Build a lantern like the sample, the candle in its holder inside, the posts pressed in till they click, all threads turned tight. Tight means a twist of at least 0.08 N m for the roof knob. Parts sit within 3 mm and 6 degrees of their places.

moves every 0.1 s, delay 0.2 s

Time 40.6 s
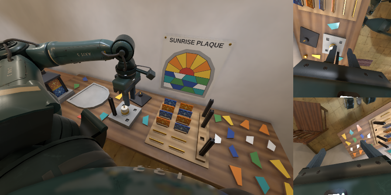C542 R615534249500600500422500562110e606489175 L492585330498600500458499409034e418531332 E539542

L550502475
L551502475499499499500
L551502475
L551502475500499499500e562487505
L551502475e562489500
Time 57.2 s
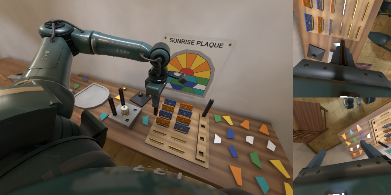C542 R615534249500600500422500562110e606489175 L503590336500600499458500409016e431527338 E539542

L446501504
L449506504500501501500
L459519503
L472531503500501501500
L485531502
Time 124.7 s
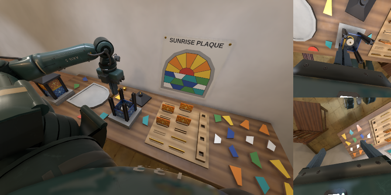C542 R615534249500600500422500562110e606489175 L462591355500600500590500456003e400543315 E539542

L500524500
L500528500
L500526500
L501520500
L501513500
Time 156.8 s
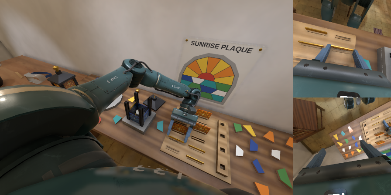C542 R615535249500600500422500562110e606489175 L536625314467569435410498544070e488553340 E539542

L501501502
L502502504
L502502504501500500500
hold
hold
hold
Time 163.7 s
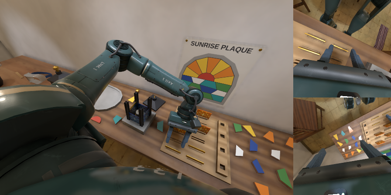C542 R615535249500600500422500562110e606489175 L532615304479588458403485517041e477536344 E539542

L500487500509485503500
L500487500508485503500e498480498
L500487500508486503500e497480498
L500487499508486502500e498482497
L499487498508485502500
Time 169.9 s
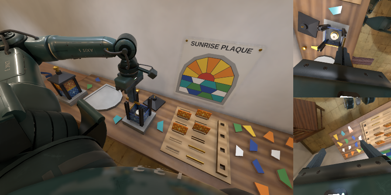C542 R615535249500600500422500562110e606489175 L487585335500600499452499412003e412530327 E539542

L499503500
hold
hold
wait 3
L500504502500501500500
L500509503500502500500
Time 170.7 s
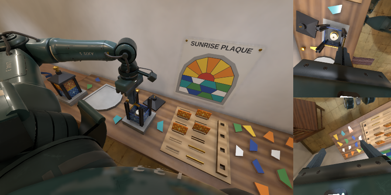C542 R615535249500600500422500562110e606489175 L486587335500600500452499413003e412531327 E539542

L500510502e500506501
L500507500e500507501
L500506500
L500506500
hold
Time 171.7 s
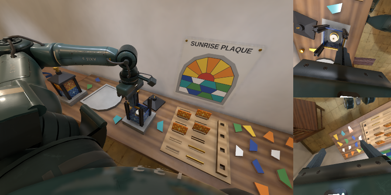C542 R615535249500600500422500562110e606489175 L487593336500600500450499413003e412533328 E539542

L500528501
L500525500
L500520500
L500514500
L500509500
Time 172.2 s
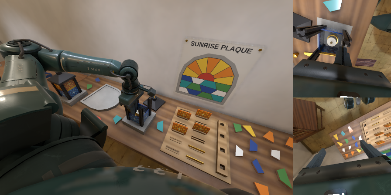C542 R615535249500600500422500562110e606489175 L487606336499600499450499413003e414535329 E539542

L500504500
L499504500
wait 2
L499502500
L499501500500500500512
hold
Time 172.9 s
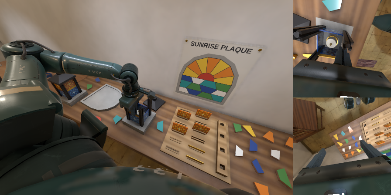C542 R615535249500600500422500562110e606489175 L487607336500600500450500413003e414536329 E539542

hold
hold
hold
hold
L500490500
L500479500
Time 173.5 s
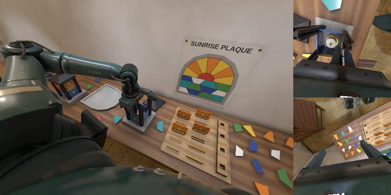C542 R615535249500600500422500562110e606489175 L486608336500600500450500413015e413536329 E539542

L500465500
L502456499500500500505
L512459494
L525471488500499501500
L537490483
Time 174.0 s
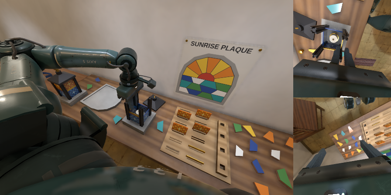C542 R615535249500600500422500562110e606489175 L490589334500600500450500413015e413533328 E539542

L544507480500499500500
L548516478500498500500e556481523
L548517478e560484519
L548516478e561490514
L549516477500499499500e561496510
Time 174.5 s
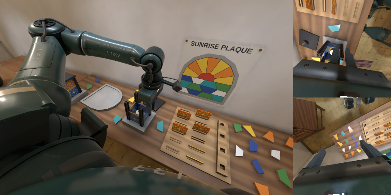C542 R615535249500600500422500562110e606489175 L514593323499600500452499412020e439523340 E539542

L549516477500498499500e562498505
L549517478
L549517478500499499500
L549517478500498499500
L548519478
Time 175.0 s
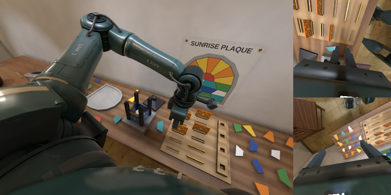C542 R615535249500600500422500562110e606489175 L539601312499600500454500411020e472522343 E539542

L544524480500499499500
L535533485500499499500
L524539491e530522489
L512535496500499499500
L504525499
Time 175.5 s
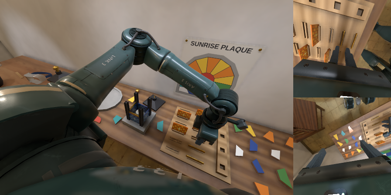C542 R615535249500600500422500562110e606489175 L557615304499600500456499410020e496532337 E539542

L500515501
L499508501
L500503501
hold
hold
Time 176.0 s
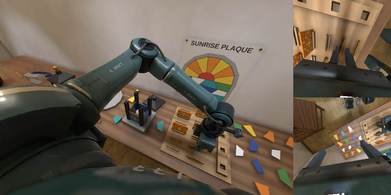C542 R615534249500600500422500562110e606489175 L558622303500600500457500410020e498536336 E539542

L500500500
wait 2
L499505500
L499509499
L499510499
L500509500
L500507500
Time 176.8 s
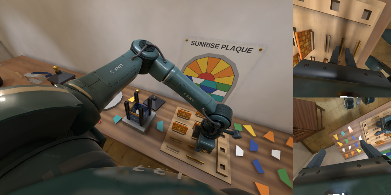C542 R615534249500600500422500562110e606489175 L558625303500600500457500410020e499537336 E539542

L500504500
hold
hold
L500500500500500500480
hold
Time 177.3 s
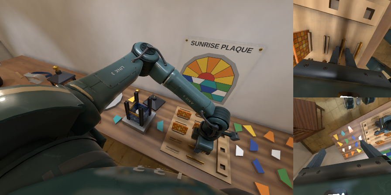C542 R615534249500600500422500562110e606489175 L558627303500600500457500410020e499539336 E539542

hold
hold
hold
hold
L500491500
L499481500
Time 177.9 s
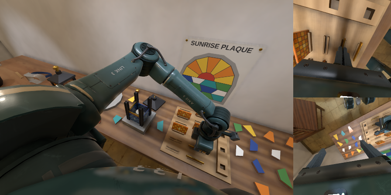C542 R615534249500600500422500562110e606489175 L558627303500600500457500410003e499539336 E539542

L497468502
L494459505500501500500
L487456511
L479459517500501501500
L471467523e463478510
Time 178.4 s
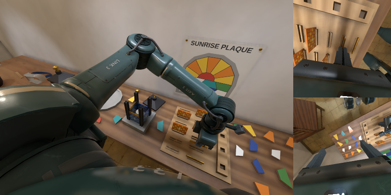C542 R615534249500600500422500562110e606489175 L555610306500600500456500410003e492529339 E539542

L467474527499501501500
L464480530
L462483531500501500500
L462483531
L462483531500501501500
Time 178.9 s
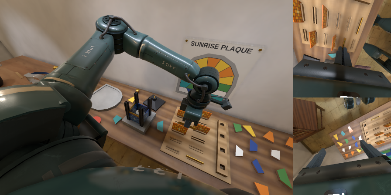C542 R615535249500600500422500562110e606489175 L539598318500600499455499411003e468522343 E539542

L462483532500501501500e452498497
L462483532e453499494
L463484531500501500500e456502492
L463484531e459504490
L462483531500501501500
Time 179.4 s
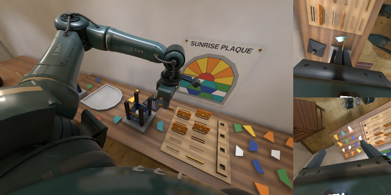C542 R615535249500600500422500562110e606489175 L518589335500600500453500412003e442522341 E539542

L463484531
L466493528500501501500
L472503524
L483511515
L494515506501500500500
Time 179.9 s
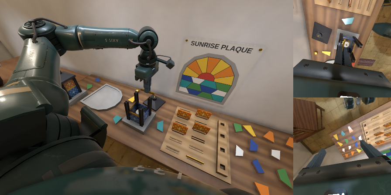C542 R615535249500600500422500562110e606489175 L499582350500600499452499412003e425527335 E539542

L499513501
L500508500
L500504500
L501502500
hold
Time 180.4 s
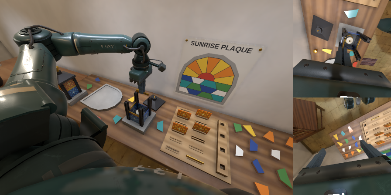C542 R615535249500600500422500562110e606489175 L496588353499600500451500413003e424529335 E539542

hold
L500500500
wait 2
L500504500500501500500
L500508500
L500509500
L500508500
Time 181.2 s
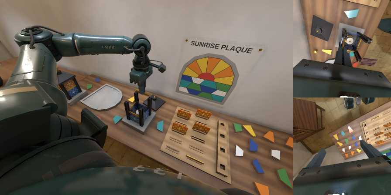C542 R615535249500600500422500562110e606489175 L496590353499600500451500413003e424529335 E539542

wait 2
L500500500
hold
L500501500
L500508500e500498500
L500516500
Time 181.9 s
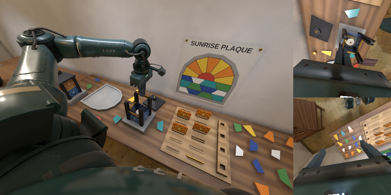C542 R615535249500600500422500562110e606489175 L496592353500600500451500413003e424530335 E539542

L500523500
L500528500
L500525500
L500520500
L500514500
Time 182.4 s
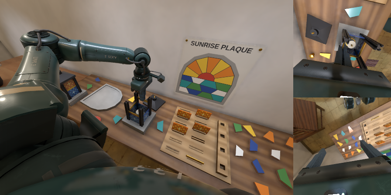C542 R615535249500600500422500562110e606489175 L496603353499600500451500413003e425532336 E539542

L500509500
L500504500
hold
L500501500
hold
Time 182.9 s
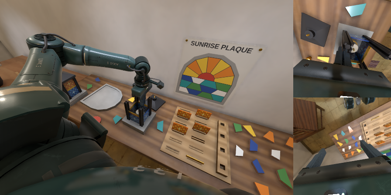C542 R615535249500600500422500562110e606489175 L496608353500600500451500413003e426533337 E539542

L500501500500501500512
hold
hold
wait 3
L500491500
L500481500
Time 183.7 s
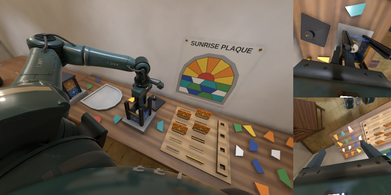C542 R615535249500600500422500562110e606489175 L496608353499600500450500413015e426533337 E539542

L499468500
L500458499e495488496
L503452496499499500500e498485497
L508455491499499500505e505486500
L517474481500499501500e512487504
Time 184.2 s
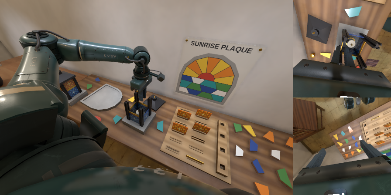C542 R615535249500600500422500562110e606489175 L497591352500600500450500413015e424529335 E539542

L527496470500499501500
L532513465
L532521465500499500500
L531523465
L531523465500498499500e540495509
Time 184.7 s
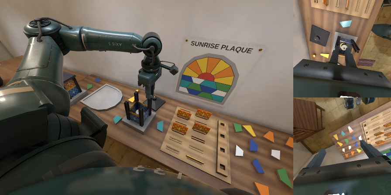C542 R615535249500600500422500562110e606489175 L510589338499600500452499412020e436524340 E539542

L532523465e543497508
L531523465500499500500e545501507
L531522465499499500500e548505504
L532522466e549506501
L532523466500499499500
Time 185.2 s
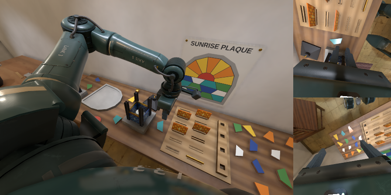C542 R615535249500600500422500562110e606489175 L526600321499600500454499411020e460524344 E539542

L531523466500498499500
L531522465
L531522466500499500500
L530521467
L527520470500499499500
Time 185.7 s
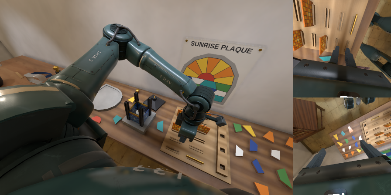C542 R615535249500600500422500562110e606489175 L544613301499600500456499410020e487530341 E539542

L517518481
L507517492e512508494
L501512499
L500506500
L500502501
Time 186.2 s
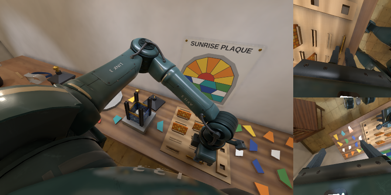C542 R615535249500600500422500562110e606489175 L552622292499600500457499410020e499536336 E539542

hold
hold
hold
hold
L500505499
L500509499
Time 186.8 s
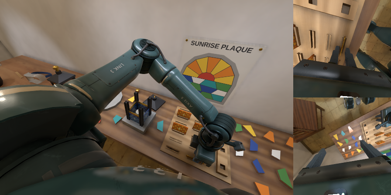C542 R615534249500600500422500562110e606489175 L552622292500600500457499410020e499536336 E539542

L500510499
L500509500
L500507500
hold
L500501500
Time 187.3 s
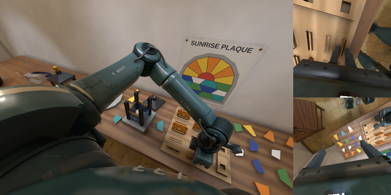C542 R615534249500600500422500562110e606489175 L552627292500600499457499410020e500539335 E539542

L500500500500500500480
hold
hold
hold
hold
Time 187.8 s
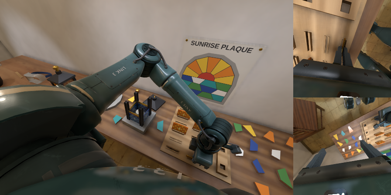C542 R615534249500600500422500562110e606489175 L552627292500600500457499410003e500539335 E539542

hold
hold
hold
L499491500
L499480501
L496470503500498500500
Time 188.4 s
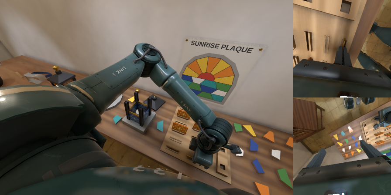C542 R615534249500600500422500562110e606489175 L552626292500600499457499410003e500538335 E539542

L492466507500495500500
L488468511500489500500
L484473515500484501500
L480480518500481501500
L478484520500481500500e469485509
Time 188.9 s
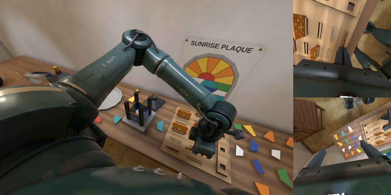C542 R615534249500600500422500562110e606489175 L546609298500600500474500403003e491529339 E539542

L477486521500481500500
L477487521500481501500
L477488522500480501500
L477488522500480500500
L477488522500481500500
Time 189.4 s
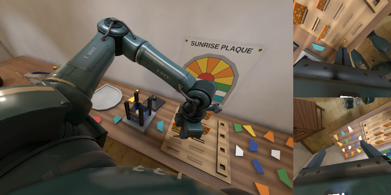C542 R615535249500600500422500562110e606489175 L535603308500600499507499400003e473524343 E539542

L477487521500481501500
L477487521500481501500
L477487521501481500500
L477487522501481500500
L476488521500481501500e469496494
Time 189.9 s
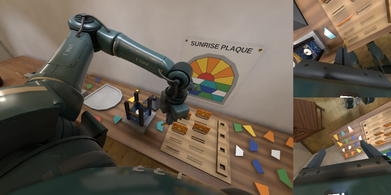C542 R615535249500600500422500562110e606489175 L521595320500600500545500411003e454522343 E539542

L477488521500481501500
L477487522500481500500
L477487522500481500500
L477488521500481501500
L477487521501481501500
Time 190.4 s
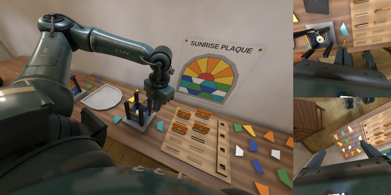C542 R615535249500600500422500562110e606489175 L510589330500600499571499429003e436522339 E539542

L478489520501482500500
L484497515500487500500
L491506509500493500500
L497509504
L500507501
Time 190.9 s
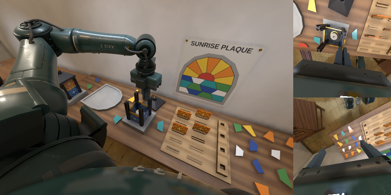C542 R615535249500600500422500562110e606489175 L500586339500600500587500451003e426525335 E539542

L500504500500500500500
L500502500
L500501500
hold
hold
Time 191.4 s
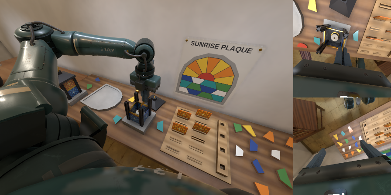C542 R615535249500600500422500562110e606489175 L500588339500600500587500451003e425526335 E539542

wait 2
L501503500
L502507499
L501509499
L500508500
hold
L500501500
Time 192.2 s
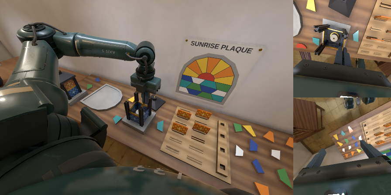C542 R615535249500600500422500562110e606489175 L500591339500600500587500451003e426527336 E539542

hold
hold
L500508500
L500517500e504502502
L500525500e503503502
L500527500
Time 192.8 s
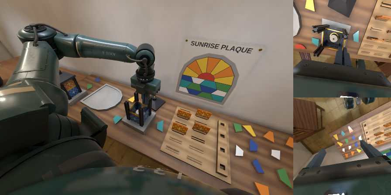C542 R615535249500600500421500562110e606489175 L500596339499600500587500451003e427528336 E539542

L500524500
L500519500
L500514500
L500510500
hold
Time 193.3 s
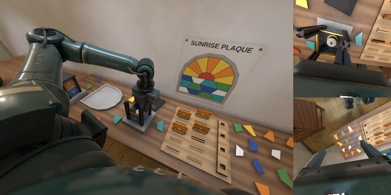C542 R615534249500600500422500562110e606489175 L500607339500600500587500451003e429530338 E539542

hold
hold
L500501500500500500512
hold
hold
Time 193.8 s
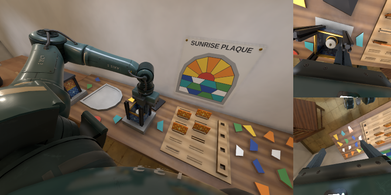C542 R615534249500600500422500562110e606489175 L500608339500600500587500451005e429531338 E539542

hold
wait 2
L500491500
L500480500
L500468500
L500460500500501500500
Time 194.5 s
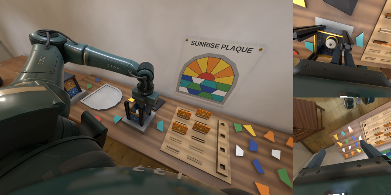C542 R615534249500600500422500562110e606489175 L500604339500600500587500451015e428530337 E539542

L501461500500505501500e498486497
L502467499500509501505e499486498
L506472498500513500500
L511476496499517500500
L518484493499519500500
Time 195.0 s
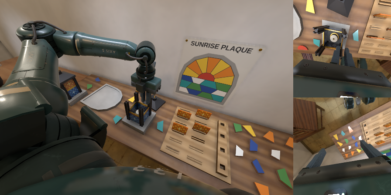C542 R615535249500600500422500562110e606489175 L501587339500600500582501443020e427524336 E539542

L523492492500519500500
L525500491500518500500
L526505491500518500500
L526507491500518500500
L526508491500518500500e528496506
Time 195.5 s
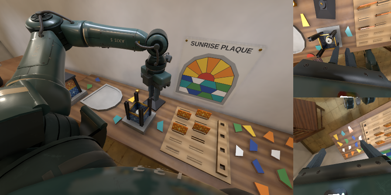C542 R615535249500600500422500562110e606489175 L512582335499600500559500419020e439520340 E539542

L525508491500518500500e529495504
L525508491500519500500
L525509491500518499500
L525510492500518499500
L523512492500518500500
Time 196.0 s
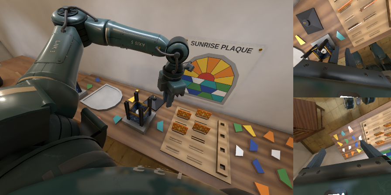C542 R615535249500600500422500562110e606489175 L526586330499600500528500404020e454519342 E539542

L522514492499519500500
L520518493499519499500
L517521495500518499500
L513524496500518500500
L510525496500518500500
